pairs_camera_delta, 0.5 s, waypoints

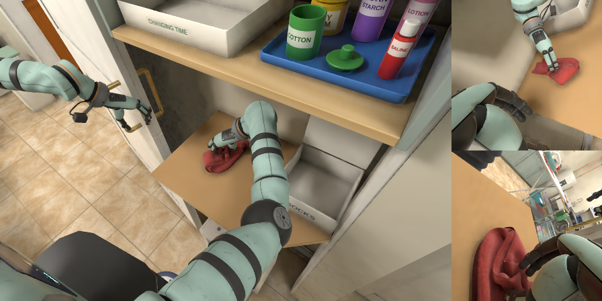R -8 1 774, -1 40 92, -100 3 -3, 30, tips 13 18 104, 18 61 106, 4 61 105. L -255 -77 699, 9 61 78, -92 36 -18, 42, tips 12 -12 105, 17 -67 105, 3 -67 105. Base. Camera 1511, -9 -62 -78

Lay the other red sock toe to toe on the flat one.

R: position x=+1 y=-15 z=-16 rotation rx=+0.8 ry=+4.0 rz=+4.4 grip=+11 thumb thumb_x=+0 thumb_y=-8 thumb_z=+0 index index_x=+0 index_y=+8 index_z=+0 middle middle_x=+0 middle_y=+8 middle_z=+0 | L: position x=+0 y=+0 z=+0 grip=+1 thumb thumb_x=+0 thumb_y=+0 thumb_z=-1 middle middle_x=+0 middle_y=+0 middle_z=+0 | base forward=+0 left=+0 turn_left=+0.0
